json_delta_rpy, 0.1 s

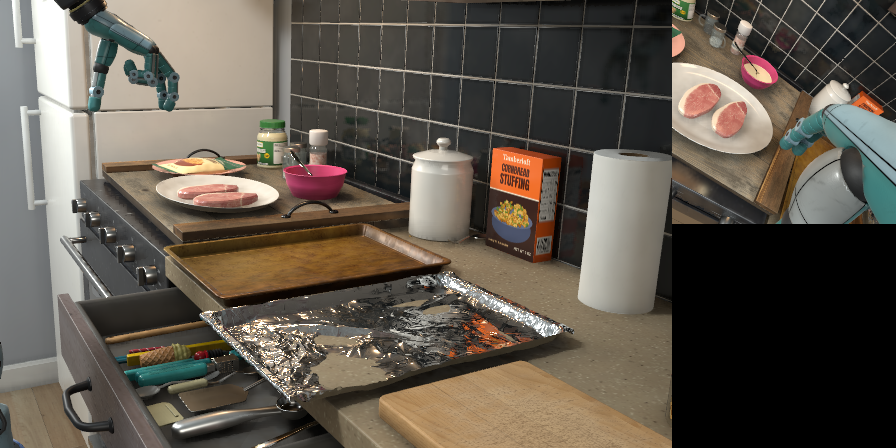R 596 256 261, 0 0 -100, 100 -3 0, 108, tips 18 -8 148, 28 116 150, 7 120 149, -12 48 79, -25 46 71. Camera 245 -1101 395, 48 84 -25, 87 -49 3

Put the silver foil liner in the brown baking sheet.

{"arm": {"position": {"x": 5.5, "y": -23.6, "z": -5.3}, "rotation": {"roll": 0.1, "pitch": 0.5, "yaw": -3.4}, "grip": 0.79, "thumb": {"thumb_x": 0.1, "thumb_y": 3.7, "thumb_z": 0.1}, "index": {"index_x": 0.0, "index_y": -3.3, "index_z": 0.3}, "middle": {"middle_x": 0.0, "middle_y": -3.5, "middle_z": 0.0}}}
